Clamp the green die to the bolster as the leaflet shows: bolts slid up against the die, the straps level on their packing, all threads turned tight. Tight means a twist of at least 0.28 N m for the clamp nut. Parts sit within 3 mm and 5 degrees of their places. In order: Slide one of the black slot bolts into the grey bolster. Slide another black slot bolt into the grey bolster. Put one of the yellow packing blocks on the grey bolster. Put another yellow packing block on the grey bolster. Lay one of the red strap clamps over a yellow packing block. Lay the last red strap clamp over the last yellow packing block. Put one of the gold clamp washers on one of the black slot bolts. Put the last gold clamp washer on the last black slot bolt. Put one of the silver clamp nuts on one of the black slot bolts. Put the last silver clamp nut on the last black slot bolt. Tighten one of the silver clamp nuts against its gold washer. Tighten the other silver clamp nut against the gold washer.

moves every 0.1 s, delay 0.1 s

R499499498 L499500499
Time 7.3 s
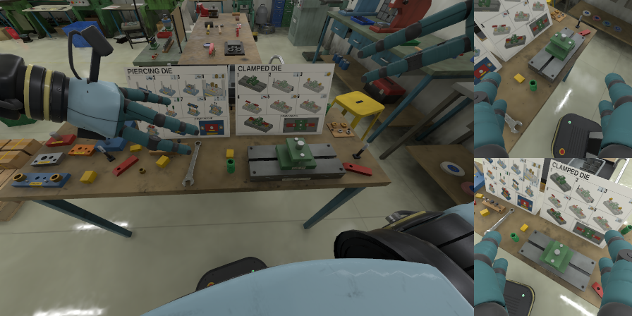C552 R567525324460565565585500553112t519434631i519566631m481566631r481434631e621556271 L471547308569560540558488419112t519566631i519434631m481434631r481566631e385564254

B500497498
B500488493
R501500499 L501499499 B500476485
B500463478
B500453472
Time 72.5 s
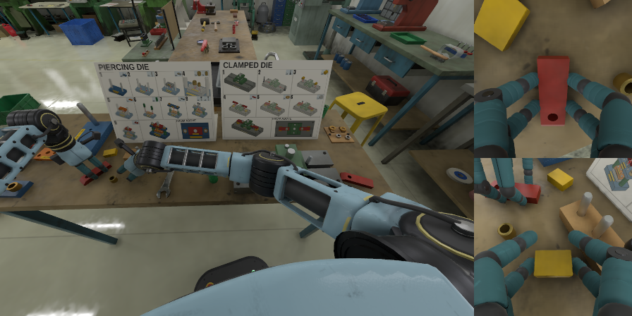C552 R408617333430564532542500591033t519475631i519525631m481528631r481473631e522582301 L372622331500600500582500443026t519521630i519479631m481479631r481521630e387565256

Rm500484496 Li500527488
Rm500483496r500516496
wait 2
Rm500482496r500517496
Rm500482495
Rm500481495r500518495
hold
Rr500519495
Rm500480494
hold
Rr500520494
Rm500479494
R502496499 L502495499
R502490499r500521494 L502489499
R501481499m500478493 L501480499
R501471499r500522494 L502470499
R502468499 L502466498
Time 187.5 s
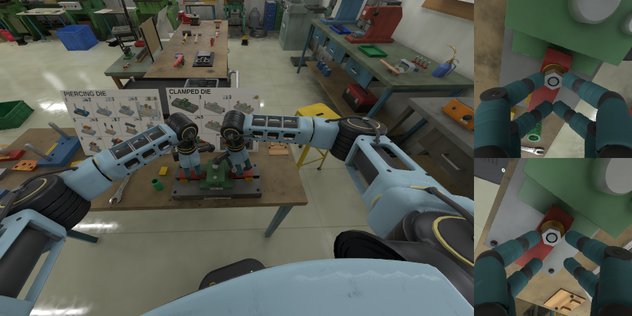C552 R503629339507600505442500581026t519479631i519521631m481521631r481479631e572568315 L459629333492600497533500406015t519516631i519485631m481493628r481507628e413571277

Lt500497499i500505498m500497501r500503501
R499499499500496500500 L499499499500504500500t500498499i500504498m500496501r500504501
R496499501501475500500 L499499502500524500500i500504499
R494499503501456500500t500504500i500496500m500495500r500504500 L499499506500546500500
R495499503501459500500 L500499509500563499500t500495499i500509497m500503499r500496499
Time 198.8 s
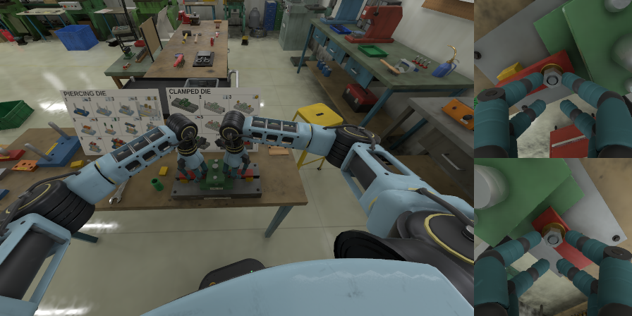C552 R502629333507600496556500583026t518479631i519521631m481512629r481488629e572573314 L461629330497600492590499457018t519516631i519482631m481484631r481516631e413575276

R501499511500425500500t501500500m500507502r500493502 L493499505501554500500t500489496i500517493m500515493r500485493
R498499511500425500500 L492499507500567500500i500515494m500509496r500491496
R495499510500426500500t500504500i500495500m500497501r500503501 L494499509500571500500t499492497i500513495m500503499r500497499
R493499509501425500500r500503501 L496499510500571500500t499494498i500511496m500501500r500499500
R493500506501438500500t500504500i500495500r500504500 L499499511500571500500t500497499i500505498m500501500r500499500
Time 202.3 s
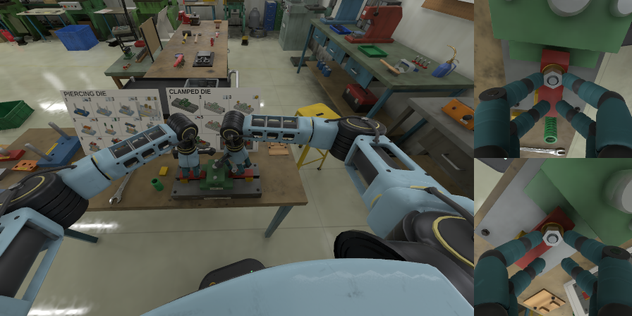C552 R501630340505600506420500560021t518482631i519519631m481517631r481483631e572567315 L458630335492600500503500400016t518516631i519484631m481489630r481511630e413569277

Rt500508497i500488496m500488496r500513495 L501500505500536500500t500504500i500496500m500498499r500502499
Rt500513495i500482492m500481492r500519491 L500500500500503500500t500506500i500495500m500492501r500507501
Ri500483493r500516493 L498499494500469500500t500505500m500491502r500509502e501507498
R501499497500514500500i500483493m500490496r500509496 L498499490500446500500t500502500i500498500m500492502r500508502
R504499495500537500500t500510497i500485494m500493497r500507498 L499499487500433500500m500494501r500506501
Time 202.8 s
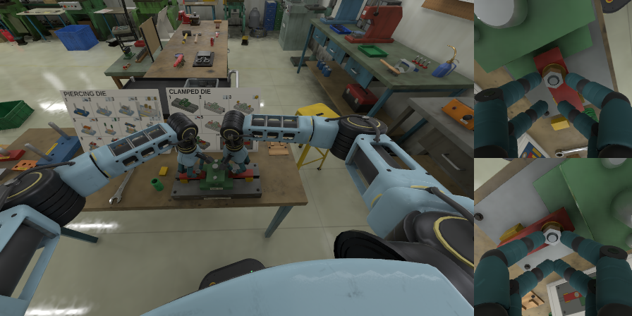C552 R501630340504600507413500548014t518485630i519515630m481506627r481495627e572567315 L458630337492600503464500407027t518522631i519479631m481485630r481515630e413568277

R506499492500558500500t500509497i500486495m500494498r500506498 L501500487500430500500t500499500r500504501
R507499490500570500500i500487495m500495498r500505498 L504500487500429500500
R505499488500573500500t500507498i500489496m500496499r500504499 L506500489500429500500t500495500i500505500m500504500r500496500
R502500487500574500500t500506498i500490497m500498499r500502499 L508499490500429500500m500504501
R500500487500575499500i500491497m500499499r500501499 L507500493500441500500t500495500i500505500
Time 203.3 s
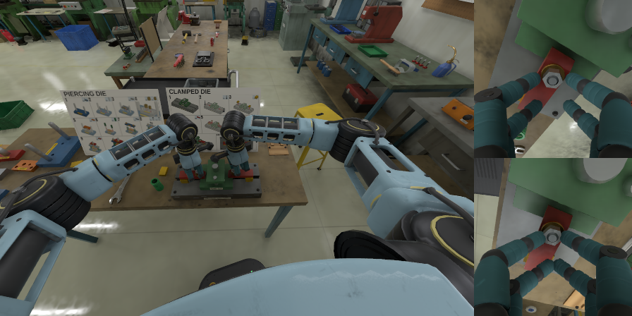C552 R503629337508600502470500595014t518485630i519515630m481507628r481494628e573569315 L459630332494600495560500420026t518521631i519479631m481480631r481520631e413572276

R497500487500575499500t500504499i500493498m500500499r500499500 L504499495500463501500t500498500i500504499m500502500
R495500488500575499500t500502500i500496499m500499500 Lt500494498i500510497m500509497r500491497
R492500489500575500500t501500500i500499500m500499500r500501500 Lt500491497i500516494m500515494r500485495
R493500492500561500500t500498500i500502500m500502500r500499500 Lt500490496i500516493m500514494r500486494
R495500495500537500500t500496499i500504499m500504500r500497500 Li500515494m500509496r500491496
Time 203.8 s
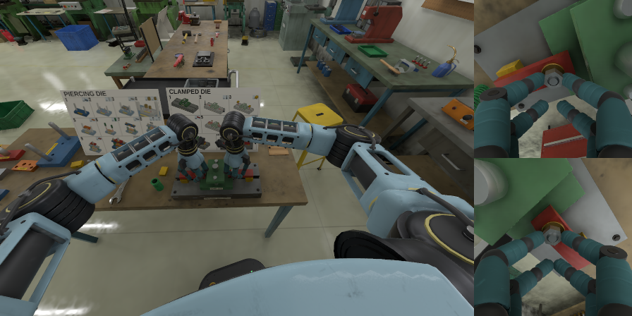C552 R502630332506600494571500570016t518484631i519516631m481508628r481493628e572574314 L461630330496600492592500461015t518516631i519485631m481490629r481510629e414574276

Rt500496499i500504499m500505500r500496500 Lt500492497i500511496m500502499r500498499
Rt500497500i500503500 Lt500494499i500509498m500500501r500500501
Rt500500501i500501500m500506501r500493501 Lt500495499i500507498m500498501r500502501
R500499498500500500500t500500501i500500501m500507502r500491502 Lt500496499i500507498m500498501r500502501
Rm500507502r500491502 Lt500497499i500506498m500497501r500503501
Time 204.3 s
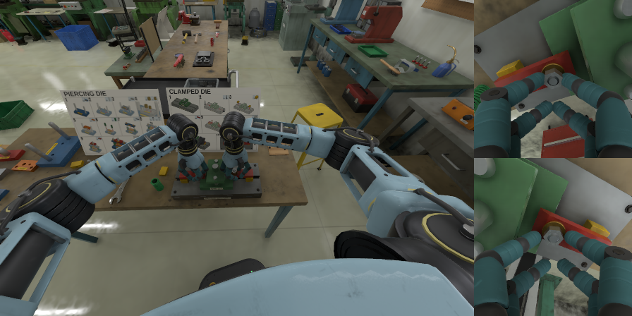C552 R501630331504600493590500543025t519479630i519521630m481513629r481489628e572575313 L461630330496600492592500461015t518515631i519484631m481492628r481507628e414574276

Rt500499500i500501501m500505502 L500500499t500498499i500504498m500496501r500504501
R501500500500496500500i500501500m500504501r500496501 Li500503499m500495502r500505502
R504500502500476500500 Lt500498499
R507500504500452500500r500498501 Lm500498501r500502501
R507499507501435500500 Lt500497499i500506498m500501499r500499499
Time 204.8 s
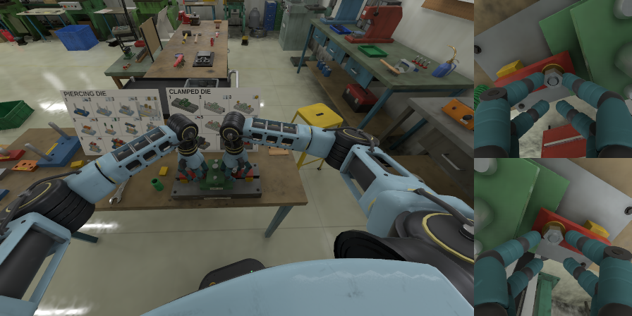C552 R501630331504600493587500550026t519479631i519521631m481521631r481480630e572575313 L461630330496600492592500461016t518516631i519484631m481487630r481512630e414574276

R506499509501428500500 L500499499500504500500t500496499m500502499r500498499e501503499
R504499510500426500500 L497499501500523499500i500507498m500503499r500497499
R502499511500425500500 L494499503500546499500i500508497m500503499r500497499
R499499511500425500500 L492499506500563500500
R497499511500426500500t500504500i500495500m500495500r500505500 L493499507501569500500i500507498m500501500r500499500
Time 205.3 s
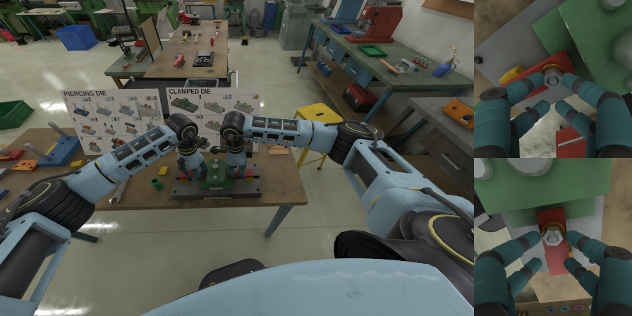C552 R503630335508600500504500600026t519479631i519522631m481521631r481478631e572570314 L460629331495600493581500442016t519516631i519484631m481489629r481510629e413574276

R494499509500426500500 L495499509500571500500t500497499i500505498m500499500r500501500
R493499507500430500500t500504500r500505500 L497499509500571500500t500498500i500504499r500501501
R494499504500450500500i500497499m500497499r500503499 L500499510500571500500t500499500i500501500r500501500
R497500502500473500500t500506498i500491497m500491497r500509497 L501499510500567500500t500501500i500499500
Rt500511496i500483494m500484494r500516494 L502500507500548500500t500503500i500497500m500497500r500503500
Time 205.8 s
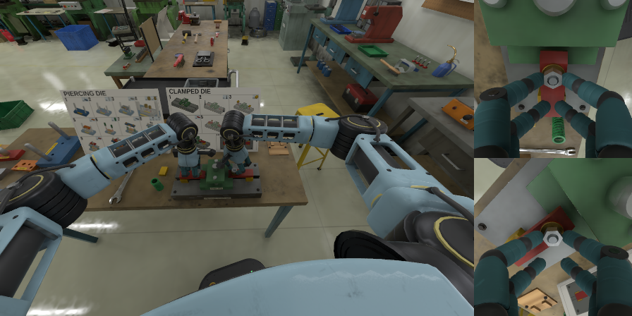C552 R501629340505600507417500555019t519482631i519518631m481517631r481483631e572566316 L458629335492600500492500400016t519516631i519484631m481489629r481510629e413569277

Rt500512495i500481492m500484493r500517492 L501500502500521500500t500505499i500495499m500495500r500505500
R500499499t500508497i500487495m500493497r500507497 L499499496501485500500
R501499498500505500500t500504499i500494498m500503501r500497501 L498499492501456500500t500502500i500498500m500496501r500505501e501508498
R503499496500525500500m500503502r500497502 L498499489500438500500i500499500m500495501r500505501e502511497
R506499493500548500500 L500500487500431500500m500495501r500505501
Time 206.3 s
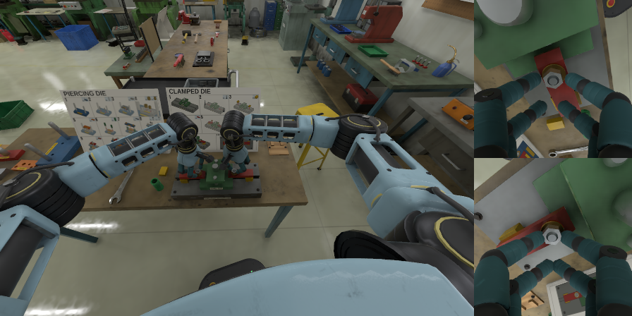C552 R501630340504600507413500549015t519484630i519516630m481507627r481493627e572566315 L458629336492600502472500404026t519521630i519479631m481485629r481515629e412568277

R507499490500566500500 L503500487500429500500m500496501r500505501
R506499488500573500500t500505499i500492498m500499500r500501500 L505500488500429500500t500495500i500504500m500502501r500498501
R503499487500574500500t500506498i500491497m500498499r500502499e499512497 L507499490500429500500r500497501
R501500487500574500500t500507498i500490497m500497499r500503499e498514496 L507500491500433500500t500495500i500504500
R498500487500575500500 L505499494500453500500t500499500r500498500
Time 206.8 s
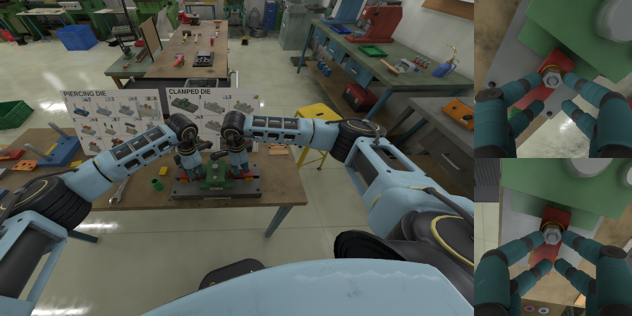C552 R503630337508600501481500598016t518484631i519516631m481508629r481492629e573569315 L460630332494600494568500426021t519518631i519481631m481482631r481517631e413573276

R496500488500575500500t500505499i500493498m500499500r500501500 L502500496500479500500t500494498i500509497m500508497r500492497
R493500489500575500500t500501499i500498499m500501500r500499500 L498500500500515500500t500490496i500516494m500515494r500485494
R492500491500571499500t500499500i500501500m500502500r500498500 L494500503500543500500t500489496i500517494m500515494r500485494
R494499493500550499500t500497500i500503500m500504500r500496500 L492499506500562500500i500515494m500509496r500491496
R496499496500527500500t500495500i500505500m500505500r500495500 L493499508500569500500t500493498i500512496m500503499r500497499
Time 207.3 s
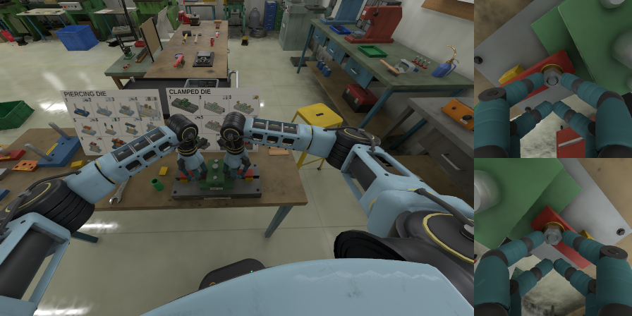C552 R502630332505600494578500562018t518483631i519517631m481508628r481492628e572575313 L460630331495600493581500442014t519514630i519484630m481494627r481506627e413574276

Ri500504500 L495499509500571500500t500494498i500509497m500500501r500500501e500493503
Rt500499500 L497499510500571500500t500496499i500506498
Rt501500500m500506502r500494502 L500499510500571500500t500498500i500502500m500501500r500499500
Rm500507502r500493502 L502499510500568500500t500501500i500499500m500500499r500500499
Rt500499500m500507502r500493502 L502500507500548500500t500503500i500497500m500498499r500502499
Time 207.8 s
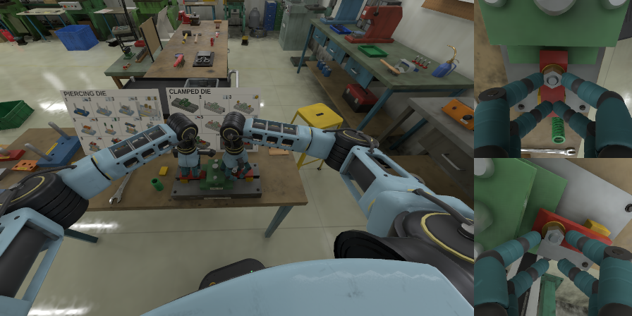C552 R501630331503600493591500542026t518479631i519522631m481514629r481487629e572576313 L458630335492600500492500400015t519515631i519484631m481493628r481507628e413570277

Rr500495501 L501500502500521500500t500505499i500496499m500495499r500505499
Rm500503501 L499500497501485500500m500496500r500504500
R500500499 L498499492501456500500i500499500
L498499489500438500500t500501501m500494502r500506502
L500499487500431500500t500501501i500499501m500492503r500508503
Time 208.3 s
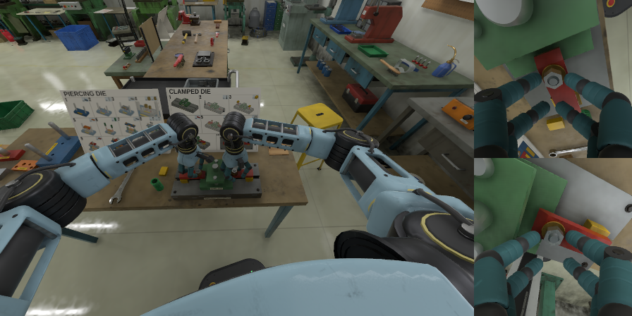C552 R501630331503600493591500542027t518478631i519522631m481521631r481480631e572576313 L458630336492600502472500404025t519520630i519480630m481489627r481511628e413569277

R500499499500499500500 L502500487500429500500m500492503r500508503
R501499499500495500500 L505500488500429500500t500496500i500504500m500500502r500501502e503513497
R503499501500475500500 L507500490500429500500i500505500m500502501e504513497
R506500504500453500500 L508499491500433500500t500495500i500505500e505514497
R507500507500435500500 L506499494500453500500t500497499i500505499m500504499r500495499e504509498
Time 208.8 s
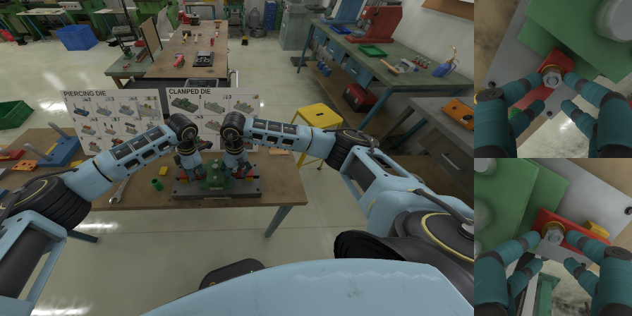C552 R501630331504600493587500549027t518478631i519522631m481521631r481479631e572575313 L460630332494600494568500426020t519518631i519482631m481483631r481517631e413573276

R507500509500428500500 L503500496500479500500t500493498i500512496m500511496r500488496
R505499510501426500500 L497500500500515500500t500489496i500518493m500517493r500483493
R502499511501425500500 L494500503500543500500t500491496i500515493m500513494r500487494
R499499511500425500500 L492499506500562500500t500492497i500513495m500506498r500494498
R497499510500425500500t500504500i500495500m500495500r500504500 L493499508500569500500t500494498i500510497m500501500r500499500
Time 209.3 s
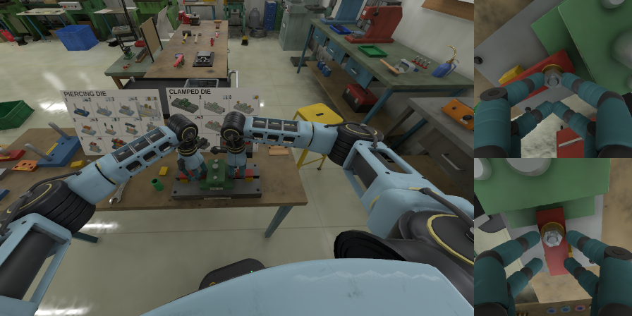C552 R503630336508600500504500600027t518478631i519522631m481521631r481479631e573571314 L460630331495600493581500442014t519515630i519485631m481494627r481506627e414574276

R494499509500426500500 L495499509500571500500t500495499i500508498m500500501r500500501
R493499508501430500500t500504500i500495500m500495500 L497500510500571500500t500496499i500506498
R494499505501450500500t500501500i500498499m500498499r500501500 L499499510501571500500t500499500i500503499m500501500r500499500
R497499502500473500500t500505498i500492497m500492497r500507498 L501500510500567500500t500501499i500500499m500500499r500500499
Rt500510496i500485494m500486494r500514495 L501500507500548500500t500503499i500497499m500497499r500503499
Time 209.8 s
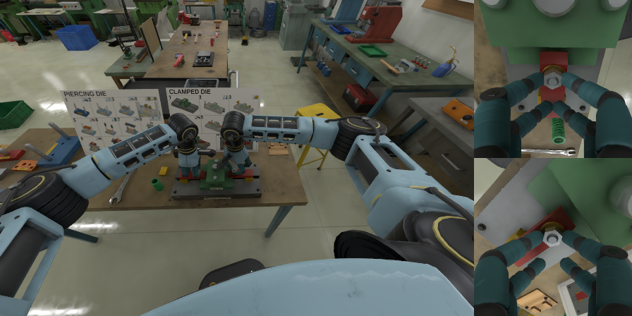C552 R501630340504600507417500555019t518482631i519517631m481516631r481483631e572567315 L458630335492600500492500400016t519515630i519484631m481493629r481507629e413569277

R500500499500498500500t500513495i500481492m500482492r500518492 L501500502500521500500t500505500i500496500m500495500r500505500
Rm500487494r500513494 L499499496500485500500m500496500r500504500
R500499498500505500500 L498499492501456500500i500498500m500496500r500504500e501508498
R503499496500525500500t500509497i500485494m500495498r500505498 L499499489500438500500m500493501r500507501e503512498
R506499493500548500500t500505499i500491497m500501501r500500501 L500500488500431500500i500499500m500492502r500508502
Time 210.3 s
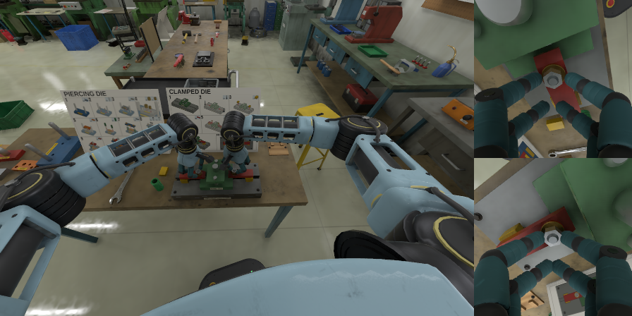C552 R501630340504600507413500549015t518484630i519515630m481505626r481493627e572567315 L458630336492600502472500404025t519521630i519480631m481488628r481512628e413568277

R507499491500565500500t500504499i500492497m500502501r500499501 L503499487500430500500m500493502r500507502
R506499489500572500500t500506498i500491497m500500501r500501500 L505500488500429500500t499497501i500504500m500500502r500500502
R503499487500574500500i500490497m500498500r500502499 L507499489500429500500
R501499487500575500500t500508498i500489497m500496499r500504499 L508500491500432500500t500496501
R498500487500575500500i500488496m500496498r500504498 L506499494500452500500t500498499r500498499
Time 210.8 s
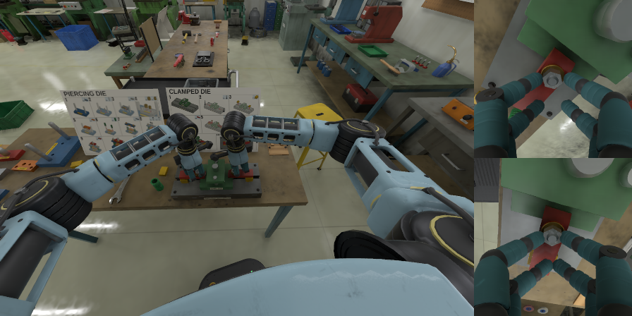C552 R503630337508600502481500598015t518484630i519515630m481507628r481492628e573570315 L460630332494600494568500426021t519519631i519482631m481482631r481517631e413573276

R496500488499575500500t500506498i500491497m500497499r500503499 Lt500493498i500509497m500509497r500491497
R494500488499575500500t500502499i500497499m500499500r500501500 L501500498500492500500t500490496i500515495m500514495r500486495
R493500490500571499500t500499500i500501500m500502500r500498500 Lt500489496i500518493m500516493r500484494
R494500493500550499500t500497500i500503500m500504500r500496500 Lt500491496i500516494m500509496r500490496
R497500497500522500500t500496500i500504500m500505500r500495500 Lt500493498i500512496m500503499r500497499
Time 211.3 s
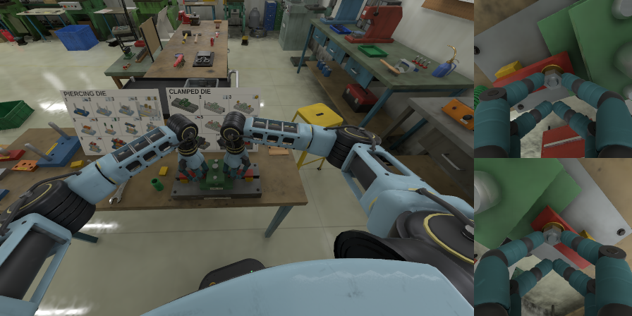C552 R502630332505600494578500562016t518483631i519516631m481507628r481492628e572574313 L461630330497600492592500461015t519515630i519485630m481493627r481506628e414575276

R502499501500484500500 Lt500495498i500510497m500500501r500500501
R506499504500454500500t500499499 Lt500496499i500508498m500499501r500501501
R507499507500435500500m500504501r500496501 Lt500497499i500507498m500498501r500502501
R506499508500432500500t501500500i500501500m500507502r500494502 L499499499500501500500t500498500i500505499m500497501r500503501
R504499506500450500500t500499501i500502500m500508502r500493502 Lt500499500i500504499m500496501r500504501
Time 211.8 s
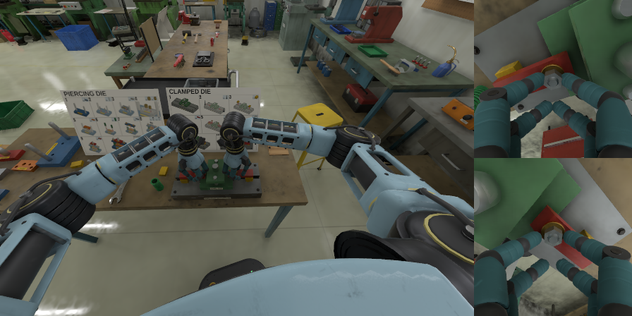C552 R502630333507600495564500577023t518480630i519519631m481512628r481487628e572573314 L461630330497600492592500461015t519516630i519484631m481492629r481507629e414575276

Rm500507502r500494502 Li500503499m500495501r500505501
R501500500500491500500t500499501 Li500502499
Rm500503501 Lt500499500m500497501r500503501
Rr500498500 Lt500497499i500504499m500501500r500499500
Lt500495499i500507498m500504499r500496499
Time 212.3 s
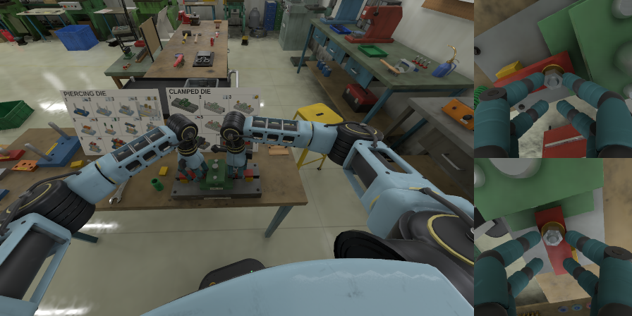C552 R504630334508600498525500597026t518479631i519521631m481521631r481480631e572571314 L461630330497600492592500460017t519517631i519484631m481487630r481513630e414575276

R500499501500487500500r500499500 L498500499500512500500t500495498i500508497m500505498r500495498
R500499505500464500500 L495500501500534500500
R499498508501442501500 L493500503500555500500t500496499i500506498m500501500r500499500
R498498510501430501500 L493499506500567500500t500497500i500505499m500498501r500501501
R496499509500426500500t500506500i500496500m500495500r500504500 L494499508500570500500m500499501
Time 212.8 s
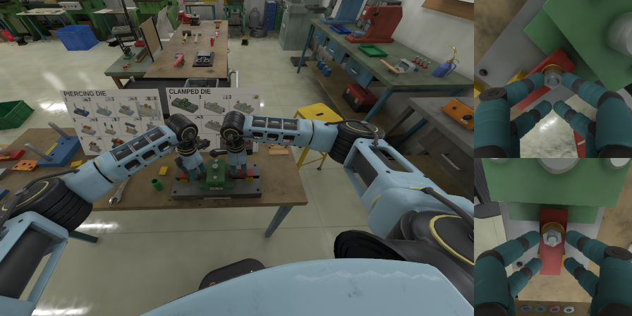C552 R503630337508600502482500598026t518479631i519521631m481521631r481478631e572570315 L459630331494600494568500427015t519516631i519484631m481491629r481509629e413573276

R493499509500425500500 L496500510500571500500t500497499m500498501r500502501
R493500506500438500500i500496500m500495500r500504500 L498500511500571500500t500499499i500503499m500499500r500501500e501494502
R495499504501462500500i500499500m500498500r500501500 L501500511500571500500t500500499i500500499m500501500r500499500
Rt500506497i500492497m500493497r500507497 L502500509501558500500t500502500i500498500m500499500r500501500
R499499499500496500500t500510496i500486495m500486495r500513495 L502499505501535500500t500504500i500496500m500496500r500504500
